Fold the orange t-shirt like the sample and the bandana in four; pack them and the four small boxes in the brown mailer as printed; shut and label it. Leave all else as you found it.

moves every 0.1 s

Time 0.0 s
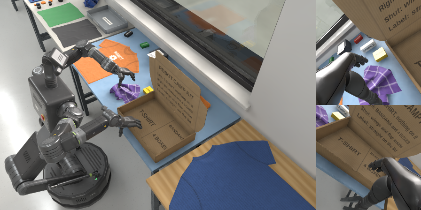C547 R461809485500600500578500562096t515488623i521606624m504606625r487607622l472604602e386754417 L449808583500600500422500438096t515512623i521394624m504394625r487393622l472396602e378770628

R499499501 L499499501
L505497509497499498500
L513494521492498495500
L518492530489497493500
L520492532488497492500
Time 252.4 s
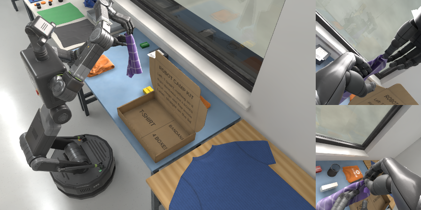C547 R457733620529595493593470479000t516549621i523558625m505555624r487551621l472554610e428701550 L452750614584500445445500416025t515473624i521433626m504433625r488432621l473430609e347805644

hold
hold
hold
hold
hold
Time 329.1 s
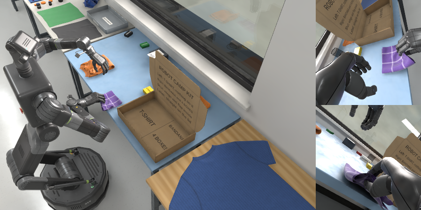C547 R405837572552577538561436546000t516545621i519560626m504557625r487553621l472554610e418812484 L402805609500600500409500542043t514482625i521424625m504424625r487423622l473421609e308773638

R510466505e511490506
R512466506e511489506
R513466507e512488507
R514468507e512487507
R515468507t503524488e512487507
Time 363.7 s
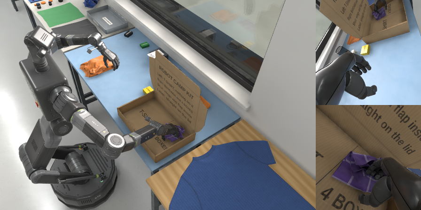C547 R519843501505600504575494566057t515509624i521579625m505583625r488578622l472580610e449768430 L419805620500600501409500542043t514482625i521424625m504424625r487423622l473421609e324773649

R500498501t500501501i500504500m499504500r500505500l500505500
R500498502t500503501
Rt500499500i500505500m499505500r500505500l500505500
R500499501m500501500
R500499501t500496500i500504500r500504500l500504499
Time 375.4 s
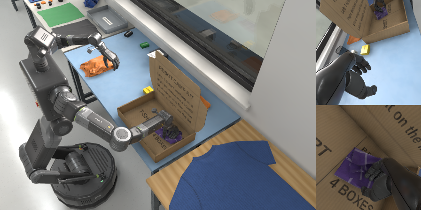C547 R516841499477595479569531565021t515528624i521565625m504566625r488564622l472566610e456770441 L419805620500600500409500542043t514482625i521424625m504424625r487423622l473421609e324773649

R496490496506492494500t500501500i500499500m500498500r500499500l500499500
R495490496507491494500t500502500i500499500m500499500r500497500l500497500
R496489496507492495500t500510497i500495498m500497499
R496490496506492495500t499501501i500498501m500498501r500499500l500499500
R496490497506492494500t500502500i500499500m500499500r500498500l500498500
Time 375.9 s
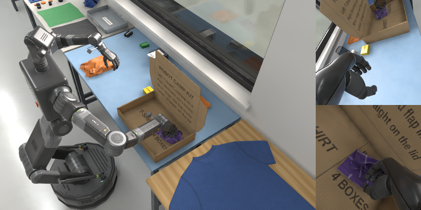C547 R514837497490599487560516578010t515535623i521560625m504562625r488561622l472563610e451766433 L419805620500600501409500542043t514482625i521424625m504424625r487423622l473421609e324773649

R496491497506492495500t500494502i500503501m500500501r500501500l500501500
R497494498504495497500t500503499i500498499m500498499
Rt501511497i500493499m500496499
Rt500500501i500501500m499500500
Rt500503500i500499500m500499500
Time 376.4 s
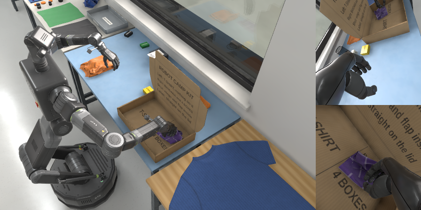C547 R514835496495600492556510582006t516538623i521559624m504560625r488562622l472564610e449764429 L419805620500600501409500542043t514482625i521424625m504424625r487423622l473421609e324773649

Rt499492502i500504501m500502501
hold
R499498501
hold
hold
hold
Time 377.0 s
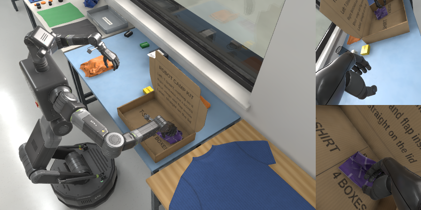C547 R514835497495599492556510582014t515532624i521561625m504561625r488562622l472564610e449764429 L419805620500600501409500542043t514482625i521424625m504424625r487423622l473421609e324773649

R497501504504505496500t501501500r500498500l500498500
R494503507509509492500t501507498i500497499m500498499r500497500l500497500
R493504507510511490500t500503500i500496500m500496500
R493503508510511490500t501507498i500497499m500498499r500496500l500496500
R493503509510511491500t500498501i500501500m500499500r500498500
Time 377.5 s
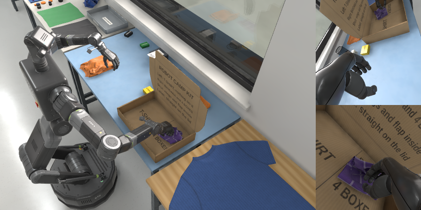C547 R512837501509599507569489571004t516538623i521558624m504558625r488558622l472559610e445763425 L419805620500600501409500542043t514482625i521424625m504424625r487423622l473421609e324773649

R493503509510510492500t500499500i500501500r500498500
R495504506507506495500t501509497i500494499m500497499
R498507502503502498500t500501501i500499501m500497501
R500508500t500499500i500501500m500500501
R500508500t500509497i499495498m500497499
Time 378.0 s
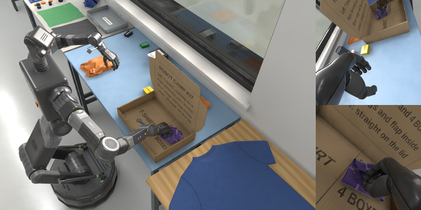C547 R511841503516598514573479565003t516539623i521557625m504557625r488556622l472558610e444765423 L419805620500600501409500542043t514482625i521424625m504424625r487423622l473421609e324773649

R499508501t500498501i499500500m500499500
R499507501t500504499i500497499m500498499
R501504501499501501500t500500501i500499500l500501500
R502501502497500503500t500497500i501501500m500502500r500502500l500502500
R502499503496500504500t499491502i500506501m500506501r500505500l500505500
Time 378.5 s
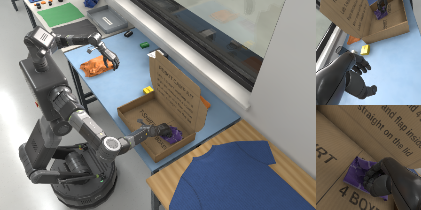C547 R511843503513598511574483565000t516541623i521556624m504556624r488557622l472559610e445767425 L419805620500600501409500542043t514482625i521424625m504424625r487423622l473421609e324773649

R502499503497500503500t499493502i500503501m500504501r500503500l500502500
R502500502498500502500t500488502i500506501m500506501r500506500l500506500
R501500502498500502500t500491501i500502500m500502500r500501500l500502500
R501500502498500502500t500486501i500506500m500506500r500506500l500506500
R501501502498500502500t500491501i500501500m500501500r500501500l501500500
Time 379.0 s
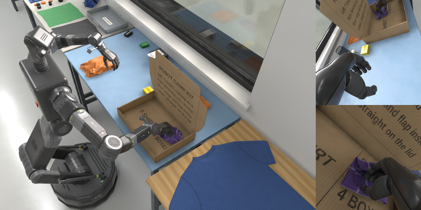C547 R513843505509599508575488566018t515530624i521563625m504564625r488564622l472566610e447767427 L419805620500600501409500542043t514482625i521424625m504424625r487423622l473421609e324773649

R502501502498500502500t500486500i500506500m500506500r500506500l501505500
R501501501t500490500i500502500m500502500r500502500l500502500
R501501501499500501500t500486500i500507500m500507500r500506500l500507500
R501501501499500501500i500504500m500503500r500503500l500504500
R501501501499500501500t500487500i500507500m500506500r500506500l500506500
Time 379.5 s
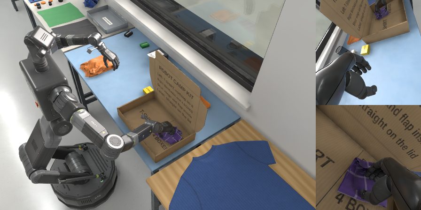C547 R514843506506600505575492566035t515519624i521570625m504570625r488570622l473572610e448768429 L419805620500600501409500542043t514482625i521424625m504424625r487423622l473421609e324773649

R501501501t500491500i500504500
R501501502t500490500i500506500m500506500r500506500l500506499
R501501502499500501500i500505500
R501501501t500491500i500506500m500505500r500506500l500505500
R501501501m500504500r500506500
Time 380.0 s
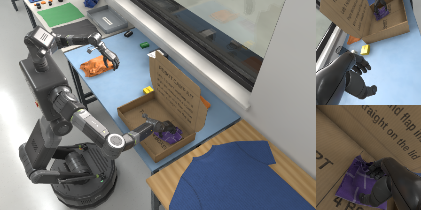C547 R515843507505600504575493566052t515510623i521577625m504577625r488578622l472580609e449769431 L419805620500600501409500542043t514482625i521424625m504424625r487423622l473421609e324773649

R501501501t501493500i500506500m500505500r500508499l500504500
R502501501499500500500t501493500i500506500m500505500r499508499l500504500
R502501501t501493500i500505500m500506500r499508499l500504500
R501501502i500503500m500507500r499507500l500504500
R501501502500500501500t500494500i500503500m500507500r500507500l500503500
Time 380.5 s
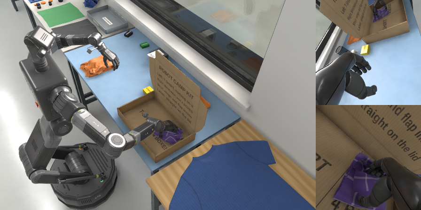C547 R516843508505600503575494566065t515504624i521584625m504585625r487588621l472587609e450770432 L419805620500600501409500542043t514482625i521424625m504424625r487423622l473421609e324773649

R501501502t500494500i500504500m500507500r500506500l500504500
R501501502t500494501i500504500m500507500r500506500l501501500
R501500501i500504500m500507500r500505500l501502499
R501500501t501495500i500504500m500503500r500505500l500504499
R502501501t501494499i500505500m500502500r500505500l500505498
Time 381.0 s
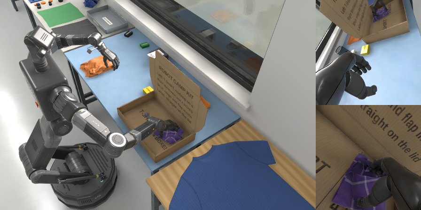C547 R517843509504600503575495566079t515498624i521591625m504593625r487596621l472592608e450770433 L419805620500600501409500542043t514482625i521424625m504424625r487423622l473421609e324773649

R502501501499500500500t501495499
R501500502t500496499i500504500m500502500r501504500l500504499
R501500502t500496500i500503500m500503500r501501501l500504499
R502500502t500498500m500502500r500498501
R502499502t500497500i500504500m500504500r500499500l500503499
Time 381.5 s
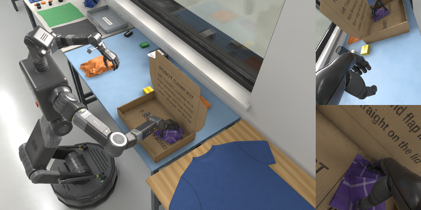C547 R518843510503600502575496566088t515492624i521596625m504596625r488598622l473596606e451771435 L419805620500600501409500542043t514482625i521424625m504424625r487423622l473421609e324773649

R501500501i500503500
R501500501t500496499i500505500m500506500r500504500l499504498
R502500502500500500500t500498500i500502500m500504500r500502500l500502499
R502499502t500496499i500504500m500508500r500505500l500504498
R501499502t500499499i500501500m500505500r500501500l500501499
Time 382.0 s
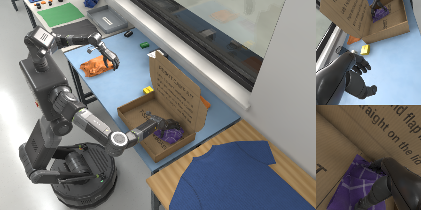C547 R519843510503600502575496566096t516488623i521603625m504604625r488603621l472602604e452772436 L419805620500600501409500542043t514482625i521424625m504424625r487423622l473421609e324773649

R501499502500500500500t500496498i500504499m500506500r500505500l500503498
R502499502
Rt500498499
Rt499501501
hold
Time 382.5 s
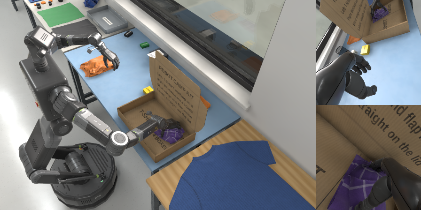C547 R520844511503600502575496566096t515486622i521606624m504608625r488607621l472604602e452772437 L419805620500600501409500542043t514482625i521424625m504424625r487423622l473421609e324773649

Rt500502501
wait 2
Rm501500500
Rt500501501
Rm500499500
hold
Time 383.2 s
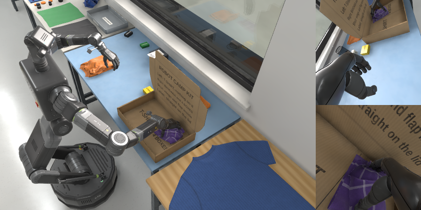C547 R520843511503600502575496566096t515488623i521606624m504607625r488607621l472604602e452772437 L419805620500600501409500542043t514482625i521424625m504424625r487423622l473421609e324773649

hold
Rt500501500
R499498501m500499500
R500497501
R500495501501500499500
R500493501501500498500
R500491502502500498500t500499500
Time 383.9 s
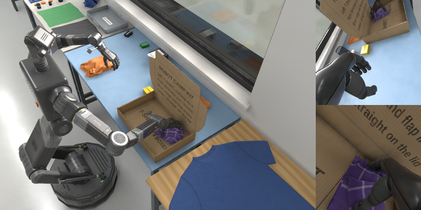C547 R520842511504600503575495566096t515489623i521606624m504606625r488607621l472604602e452772436 L419805620500600501409500542043t514482625i521424625m504424625r487423622l473421609e324773649

R500490502502500498500
R500490501502500498500
R500490501502500498500
R499491500t500503501i500495502m500499500r500495500l500497502
R499492499500498499500t500507502m500498500
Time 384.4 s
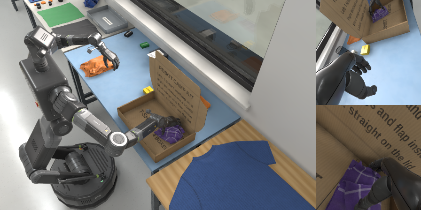C547 R521838512507600506575490566096t515488623i521605625m504606625r488606622l472604602e451770435 L419805620500600501409500542043t514482625i521424625m504424625r487423622l473421609e324773649

R499492499500497499500t500504501i500497501m500496500r500497500l500498501
R499493499500497500500t500507502i500496501m500496500
R499493498500496500500t500501500i500499500m500498500r500498500
R499493497500496500500t500502500l500499501
R499493496500497500500t500510502i500497501m500497501r500496500l500497502
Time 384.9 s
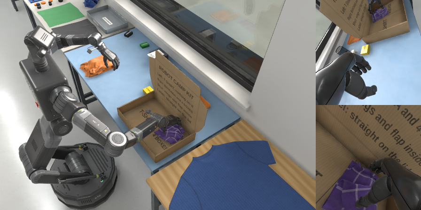C547 R521834511507600507570490571090t515495625i521599626m504602625r488601621l472602604e451769433 L419805620500600501409500542043t514482625i521424625m504424625r487423622l473421609e324773649

R499493496500497500500t500501499i500498499m500496500l500499500
R499493495500497500500t500506501i500497501m500497500r500496500l500496502
R499493495500497500500t500495499i500503499l500498501
R499494495500496500500t500500499i500499499m500495500r499496500l500497501
R499494494500496500500i500498499
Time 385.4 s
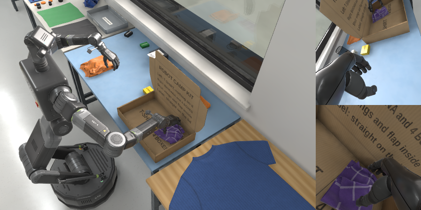C547 R521831508507600507566490575084t515498625i521598627m504597625r488596621l472596607e450767432 L419805620500600501409500542043t514482625i521424625m504424625r487423622l473421609e324773649

R499494494500497500500i500494499m500495500r500496500l500497501
R499494494500497500500t499503500i500498499m500496500
R499495494500497500500t499504500i500497500m500495500r500496500l499500500
R499495493500497500500t500504500i500496500
R499495493500497500500t500504500i500495500m500496500r500496500l500499500
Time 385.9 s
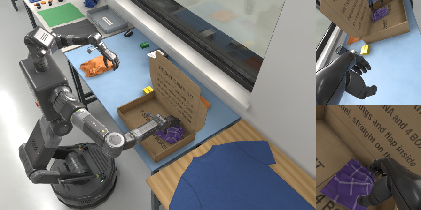C547 R521829505506600507561490579072t515503625i521591626m504589625r487590621l473589609e449765430 L419805620500600501409500542043t514482625i521424625m504424625r487423622l473421609e324773649

R499495493500496500500t500504500r500497500
R498496494500496500500t500504500i500496500m500495500r500495500l500499500
R498496494500497500500t500504500i500496500
R498496493500498500500t500508500i500491500m500495500r500495500l499496499
R498497493t500509500i500495500m500495500r500495500l499496499
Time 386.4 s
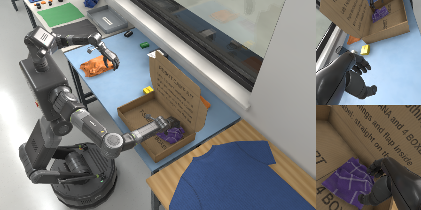C547 R520827501506600508556490582058t515510625i521583626m504583625r487584621l473583611e448764428 L419805620500600501409500542043t514482625i521424625m504424625r487423622l473421609e324773649

R498497493t500511500i500492500m500490500r500490500l499495498
R497497493t500510500i500490500m500489500r500489500l499493499
R497497492t500507499i500494499m500498499r500494500l500496500
R497497491t500499500i500499500m499499500r500499500l500499500
R497498492t500503500i500496500m499494500r500496500l500495500
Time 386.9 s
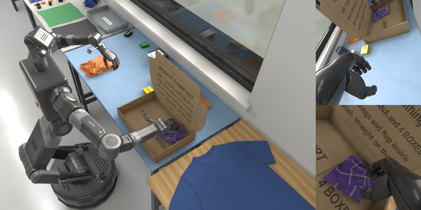C547 R520826497506599508556490582037t515522624i521573625m504575625r487573622l473575609e446761425 L419805620500600501409500542043t514482625i521424625m504424625r487423622l473421609e324773649

R496498493t500508500i500490500m500489500r500490500l500489500
R497498494t500505500i500495500m500495500r500495500l500495500
R498498495t500505500i500495500m500495500r500495500l500495500
R499499497t500504500i500495500m500495500r500495500l500494500
R499499499l500494500
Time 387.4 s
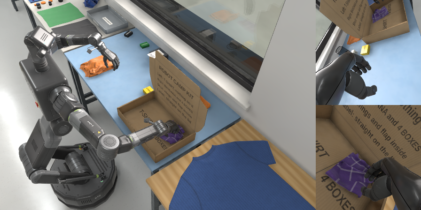C547 R519826494506600508556490582020t515529625i521564625m504564625r487564622l472565609e445760423 L419805620500600501409500542043t514482625i521424625m504424625r487423622l473421609e324773649

Rt500505500i500495500m500495500r500495500l500494500
Rt500505500i500495500m500495500r500495500
Rt500505500i500495500m500495500
Rt500505500r500497500
Rt500504498i500498499m500499499
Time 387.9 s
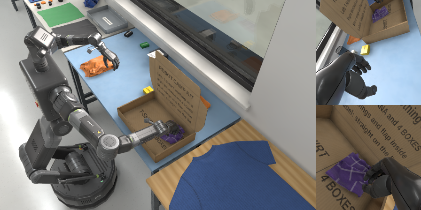C547 R519826494506600508556490582005t515536625i521557625m504556625r487557622l472559609e445760423 L419805620500600501409500542043t514482625i521424625m504424625r487423622l473421609e324773649

R502500502502500499500t500502499m500501500r500500499
R506502503505500497500t500499500i500502500m500502500r500502500l500501500
R508503504506500496500t499495501i500505501m500505501r500505500l500505500
R509503504505500496500m500504500l500504500
R508503504505500496500t500494500i500506500m500506500r500506500l500506500
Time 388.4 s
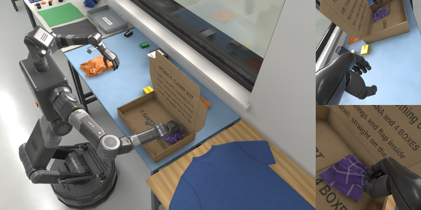C547 R522828495511598515556482581010t515534624i521560625m504560625r487560621l472563609e445762424 L419805620500600501409500542043t514482625i521424625m504424625r487423622l473421609e324773649

R508503504506500496500t500498500i500502500m500501500r500502500l501501500
R508503504506500496500t500494500i500506500m500505500r500505500l501505500
R508503504505500496500t500497500i500502500m500502500r500502500l500502500
R508503505505500496500t500493500i500506500m500506500r500506500l500506500
R508504504505500496500t500498500i500502500m500502500r500502500l500502500
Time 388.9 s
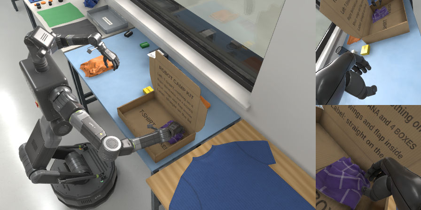C547 R527830498517595525554470579022t515528624i521566625m504566625r487566621l472568610e446768426 L419805620500600501409500542043t514482625i521424625m504424625r487423622l473421609e324773649

R508503504506500496500t500494500i500506500m500506500r500506500l500506500
R508503504506500496500t500498500i500502500m500502500r500502500l500502500
R508503504505500496500t500494500i500506500m500506500r500506500l500507500
R508504503505500496500e501514508
R505506502
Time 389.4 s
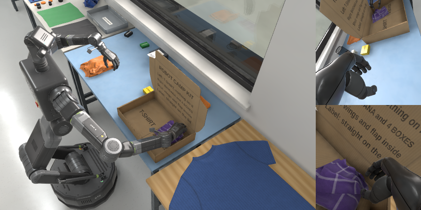C547 R533833500524591535551458575036t515521624i521573625m504573625r487574622l472576610e446776430 L419805620500600501409500542043t514482625i521424625m504424625r487423622l473421609e324773649

R501508502
R499509501
R499510500
R499510500
R499510501
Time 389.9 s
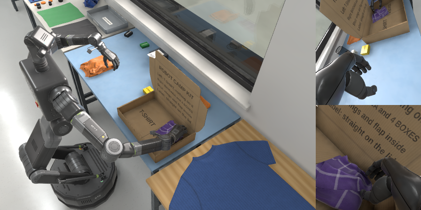C547 R533838500524590535551457575039t515520624i521574625m504574625r487575622l472577610e445780432 L419805620500600501409500542043t514482625i521424625m504424625r487423622l473421609e324773649

R499506504
R499501507
R499498509
R498498510
R499498510
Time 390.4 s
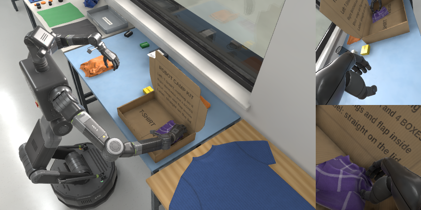C547 R533840504524590535551457575039t515520624i521574625m504574625r487575622l472577610e446782434 L419805620500600501409500542043t514482625i521424625m504424625r487423622l473421609e324773649

R499498510
R496497509
R492497508
R491498507
R490498507
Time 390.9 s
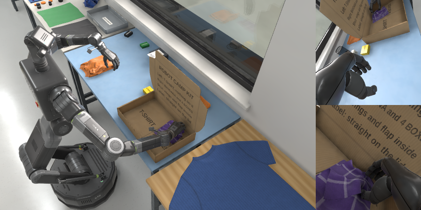C547 R531840508524590535551457575039t514520624i521574625m504574625r487575622l472577610e446781434 L419805620500600501409500542043t514482625i521424625m504424625r487423622l473421609e324773649

R490497508
R491497507
R491497508
R489497508
R488497508
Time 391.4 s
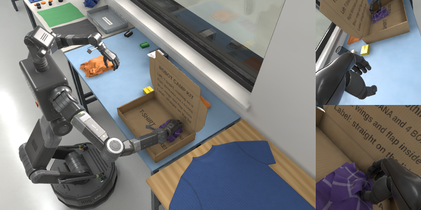C547 R526839512524590535551457575039t514520624i521574625m504574625r487575622l472577610e446779432 L419805620500600501409500542043t514482625i521424625m504424625r487423622l473421609e324773649

R488497507
R489497507
R490497507
R492498505
Rt501499500
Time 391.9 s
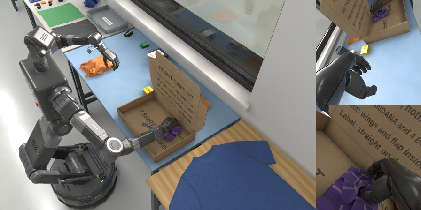C547 R521838515524590535551457575039t514520624i521574625m504574625r487575622l472577610e446776431 L419805620500600501409500542043t514482625i521424625m504424625r487423622l473421609e324773649

hold
hold
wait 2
R500495497e501495498
R501491493l500499500e501491496
R502487490500501500500
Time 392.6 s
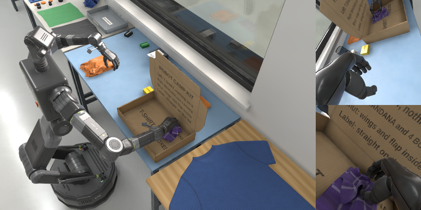C547 R521836514524590535551457575039t515519624i521574625m504574625r487575622l472577610e446774430 L419805620500600501409500542043t514482625i521424625m504424625r487423622l473421609e324773649

R501486488499502501500r500498500
R499484488496503503500t500505500i500497500m500499500r500494500l500494500
R498483488494505505500t500502500i500498500m500498500r500498500l500499500
R497483487493506506500t500504500i500498500r500496500l500495500
R495485487493506506500t500508498i500495499m500497499r500496500l500496500
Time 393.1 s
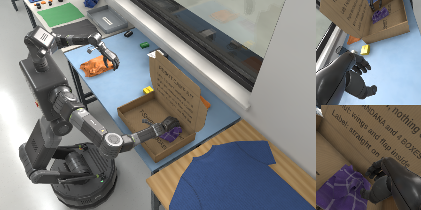C547 R521829507521594527558466574035t515522624i521572625m504572625r487571622l472573610e448760426 L419805620500600501409500542043t514482625i521424625m504424625r487423622l473421609e324773649

R493486487493506506500t500501500i500499500m500499500r500501500l500500499
R492487488493506506500t500504500i500497500m500498500r500502500l500501500
R492489490494506506500t500498501i500501500m500501500r500502500l500502500
R492491492494505505500t500504500i500497500m500499500
R493494494495504504500t499498500i500501500m500499500r500499500
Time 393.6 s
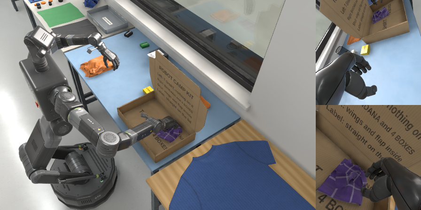C547 R517824501513598514569481570028t515526624i521569625m504571625r487571622l472572609e445754423 L419805620500600501409500542043t514482625i521424625m504424625r487423622l473421609e324773649

R495495496497503502500
Ri500501500
R498498500
R499499500499500500500
hold
